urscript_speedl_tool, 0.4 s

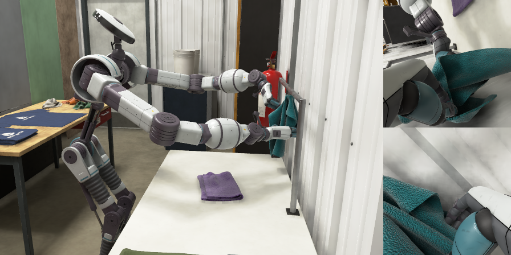R 495 479 1726, 45 20 87, 89 0 -46, 62, tips 21 17 153, 30 99 154, 5 99 154. L 503 381 1805, 83 48 -30, 43 -19 88, 0, tips 31 -58 152, 27 -74 158, 7 -53 149. Base. Camera 1502, 0 26 97, 100 0 0

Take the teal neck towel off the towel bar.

speedl(in_tool([0.002, -0.006, 0.008, 0.00, 0.00, 0.00]), a=5) # right
rq_move(134) # right
set_thumb([0.002, 0.011, 0.000]) # right
set_index([0.000, -0.008, 0.000]) # right
set_middle([-0.001, -0.006, 0.000]) # right
speedl(in_tool([0.000, 0.000, 0.000, 0.00, 0.00, 0.00]), a=5) # left
rq_move(255) # left
set_thumb([0.000, 0.000, 0.000]) # left
set_index([0.000, 0.000, 0.000]) # left
set_middle([0.000, 0.000, 0.000]) # left
set_base([0.000, 0.000, 0.000])
